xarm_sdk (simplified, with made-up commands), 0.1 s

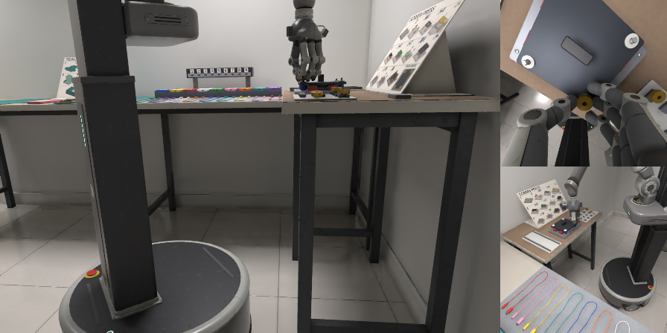R 530 -92 916, 1 0 -100, -8 -100 0, 24, tips 0 -23 176, 30 15 176, 0 24 179, -30 15 177. Base. Camera -254 -997 909, 51 82 -26, 85 -53 -2
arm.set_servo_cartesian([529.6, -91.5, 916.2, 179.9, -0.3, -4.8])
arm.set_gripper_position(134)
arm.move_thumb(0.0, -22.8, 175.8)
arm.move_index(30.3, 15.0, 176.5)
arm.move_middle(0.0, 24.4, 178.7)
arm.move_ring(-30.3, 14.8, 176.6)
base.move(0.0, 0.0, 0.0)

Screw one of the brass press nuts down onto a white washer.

arm.set_servo_cartesian([531.9, -91.6, 915.1, 179.9, -0.3, -32.8])
arm.set_gripper_position(52)
arm.move_thumb(0.0, -14.7, 173.1)
arm.move_index(30.3, 15.6, 176.5)
arm.move_middle(0.0, 12.9, 175.7)
arm.move_ring(-30.3, 14.7, 176.6)
base.move(0.2, 0.0, 0.0)
